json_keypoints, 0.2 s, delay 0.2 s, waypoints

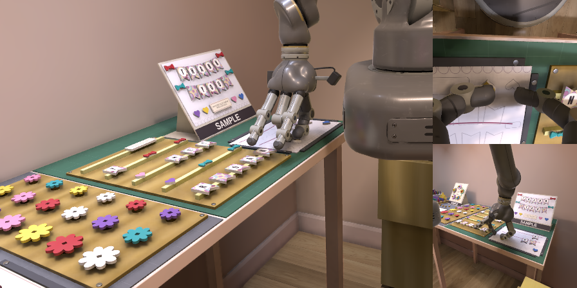R 287 -278 12, 5 15 -99, 33 93 16, 22, tips 0 -24 157, 30 123 159, 0 21 160, -30 125 157. Camera 151 700 321, 29 -91 -30, -96 -28 -9
{"arm": {"points": [280.8, -296.3, 130.6, 280.1, -298.0, 8.8, 294.0, -258.7, 15.5], "thumb": [0.0, -24.1, 157.5], "index": [30.3, 122.6, 158.9], "middle": [0.0, 21.5, 160.1], "ring": [-30.3, 124.5, 157.2]}}

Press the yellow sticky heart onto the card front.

{"arm": {"points": [281.5, -292.9, 119.4, 280.7, -294.6, -2.5, 294.7, -254.8, 4.4], "thumb": [0.0, -24.3, 157.4], "index": [30.3, 124.8, 157.4], "middle": [0.0, 21.6, 160.0], "ring": [-30.3, 124.1, 157.4]}}
